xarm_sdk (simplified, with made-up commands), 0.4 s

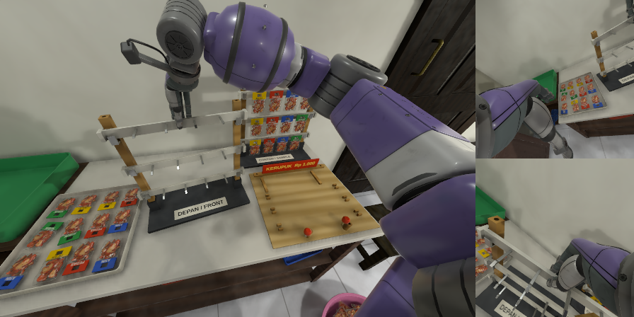R 591 -119 1075, 0 13 -99, 99 -14 -2, 3, tips 15 35 125, 22 53 126, 4 52 124, -13 50 122. L 356 343 1140, 0 0 -100, -100 0 0, 96, tips 15 12 123, 21 -106 124, 4 -106 125, -13 -107 122. Base. Head -32 40. Camera 172 -45 1275, 65 -41 -64, -53 -85 0
right.set_servo_cartesian([590.9, -119.4, 1075.5, -179.0, -7.1, 81.9])
right.set_gripper_position(26)
right.move_thumb(15.2, 34.5, 125.3)
right.move_index(21.9, 52.6, 126.2)
right.move_middle(3.9, 52.5, 124.1)
right.move_ring(-13.3, 49.5, 122.0)
left.set_servo_cartesian([356.0, 342.7, 1140.1, 179.9, 0.0, -90.1])
left.set_gripper_position(850)
left.move_thumb(15.0, 12.0, 123.1)
left.move_index(21.1, -105.7, 124.2)
left.move_middle(4.0, -106.2, 125.3)
left.move_ring(-12.5, -106.9, 121.5)
base.move(0.0, 0.0, 0.0)
head.move(-32.2, 40.0)

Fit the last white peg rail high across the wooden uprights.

right.set_servo_cartesian([590.7, -119.1, 1063.3, -179.1, -7.1, 81.9])
right.set_gripper_position(0)
right.move_thumb(15.3, 54.7, 118.3)
right.move_index(20.8, 44.1, 123.2)
right.move_middle(4.1, 51.2, 123.6)
right.move_ring(-11.9, 43.9, 119.2)
left.set_servo_cartesian([356.1, 342.6, 1139.9, 179.9, 0.0, -90.1])
base.move(0.0, 0.2, 0.0)
